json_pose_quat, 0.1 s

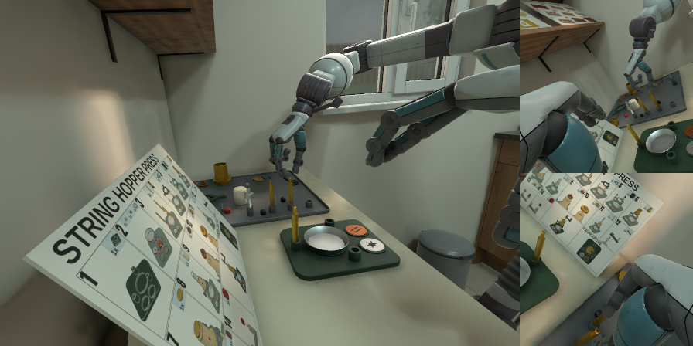R 645 -236 137, 0 0 -100, 90 44 0, 15, tips 21 33 153, 23 82 155, 9 54 93. L 535 192 234, 26 -36 -90, -51 73 -45, 119, tips 21 14 152, 30 -130 154, 6 -130 154. Base. Camera 742 435 344, -1 -95 -30, -100 4 -7
{"right": {"position": [0.645, -0.236, 0.137], "rotation": [0.001, -0.530, -0.848, -0.001], "gripper": 0.015, "thumb": [0.021, 0.033, 0.153], "index": [0.023, 0.082, 0.155], "middle": [0.009, 0.054, 0.093]}, "left": {"position": [0.535, 0.192, 0.234], "rotation": [0.071, -0.293, 0.928, -0.218], "gripper": 0.119, "thumb": [0.021, 0.014, 0.152], "index": [0.030, -0.130, 0.154], "middle": [0.006, -0.130, 0.154]}, "base": [0.000, 0.000, 0.000]}

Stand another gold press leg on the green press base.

{"right": {"position": [0.646, -0.237, 0.135], "rotation": [-0.002, -0.533, -0.846, 0.002], "index": [0.023, 0.083, 0.154]}, "left": {"position": [0.536, 0.192, 0.234], "thumb": [0.021, 0.013, 0.152]}}
